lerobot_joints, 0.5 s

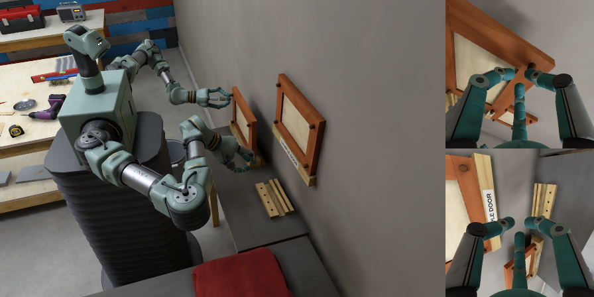R joints 91 49 -88 140 82 -108 -33, 500 -180 1089, 71 5 -70, -66 38 -64, 19, tips 0 -18 147, 15 9 147, -15 9 146. L joints 68 79 -113 133 -27 -69 19, 488 345 1017, 99 -10 -12, 14 87 48, 19, tips 0 17 146, 15 -8 146, -15 -9 147. Torso joints 416. Base. Camera 366 -965 1841, 5 76 -65, 99 -11 -5
{"right_j1.pos": 91.3, "right_j2.pos": 48.5, "right_j3.pos": -87.7, "right_j4.pos": 139.6, "right_j5.pos": 82.3, "right_j6.pos": -108.0, "right_j7.pos": -33.0, "right_grip.pos": 13, "right_thumb_x.pos": 0.0, "right_thumb_y.pos": -17.8, "right_thumb_z.pos": 146.7, "right_index_x.pos": 14.9, "right_index_y.pos": 8.6, "right_index_z.pos": 146.6, "right_middle_x.pos": -15.3, "right_middle_y.pos": 8.9, "right_middle_z.pos": 146.4, "left_j1.pos": 67.8, "left_j2.pos": 78.9, "left_j3.pos": -113.0, "left_j4.pos": 132.6, "left_j5.pos": -27.0, "left_j6.pos": -69.5, "left_j7.pos": 18.7, "left_grip.pos": 13, "left_thumb_x.pos": 0.0, "left_thumb_y.pos": 17.1, "left_thumb_z.pos": 146.3, "left_index_x.pos": 15.0, "left_index_y.pos": -8.5, "left_index_z.pos": 146.3, "left_middle_x.pos": -15.2, "left_middle_y.pos": -9.0, "left_middle_z.pos": 147.0, "t1.pos": 416.1, "forward.pos": 0.0, "left.pos": 0.0, "turn_left.pos": 0.0}

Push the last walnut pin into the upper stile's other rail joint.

{"right_j1.pos": 91.3, "right_j2.pos": 48.5, "right_j3.pos": -87.7, "right_j4.pos": 139.6, "right_j5.pos": 82.3, "right_j6.pos": -108.0, "right_j7.pos": -33.0, "right_grip.pos": 14, "right_thumb_x.pos": 0.0, "right_thumb_y.pos": -17.9, "right_thumb_z.pos": 146.7, "right_index_x.pos": 14.4, "right_index_y.pos": 8.2, "right_index_z.pos": 146.6, "right_middle_x.pos": -15.3, "right_middle_y.pos": 9.0, "right_middle_z.pos": 146.3, "left_j1.pos": 66.6, "left_j2.pos": 79.8, "left_j3.pos": -113.3, "left_j4.pos": 134.4, "left_j5.pos": -27.8, "left_j6.pos": -71.0, "left_j7.pos": 18.9, "left_grip.pos": 13, "left_thumb_x.pos": 0.0, "left_thumb_y.pos": 17.3, "left_thumb_z.pos": 146.3, "left_index_x.pos": 14.6, "left_index_y.pos": -9.3, "left_index_z.pos": 147.1, "left_middle_x.pos": -15.2, "left_middle_y.pos": -9.1, "left_middle_z.pos": 146.9, "t1.pos": 416.1, "forward.pos": 0.0, "left.pos": -0.1, "turn_left.pos": 0.0}
